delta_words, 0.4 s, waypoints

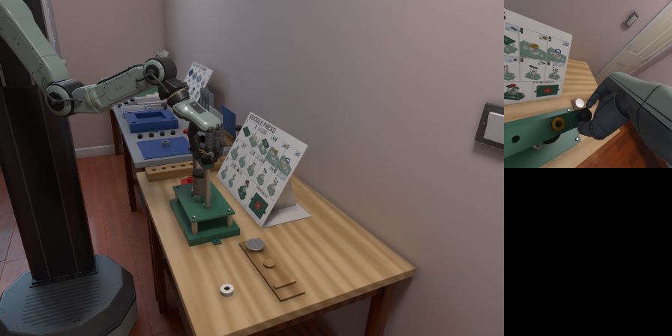R -121 384 953, 0 100 0, 93 0 -37, 21, tips 19 28 149, 20 84 150, 8 53 88, -13 48 79. Base. Camera 1397, 1 40 91, 100 -3 0

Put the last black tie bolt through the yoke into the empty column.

R right 1 up 17 away 8 tipaway 0 open 5t501497500i500504500m499500502r500500500 B500500500
